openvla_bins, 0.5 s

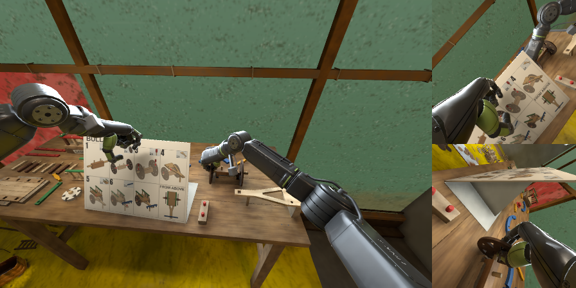R -20 109 691, 2 57 82, -100 -5 6, 0, tips 16 39 124, 22 55 125, 6 54 125, -10 43 56, -22 42 51. L -268 33 478, 0 81 59, -41 54 -73, 21, tips 16 -22 106, 17 -72 108, 6 -43 74, -10 -40 66, -21 -39 59. Base. Camera 581, 0 -81 -58

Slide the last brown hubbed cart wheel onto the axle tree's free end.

138 128 127 128 128 128 0 127 128 129 128 127 128 128 128 128 128 128 128 128 128 128 128 128 128 128 128 128 57 128 128 128 128 128 128 128 128 128 128 128 128 128 128 128 128 128 128
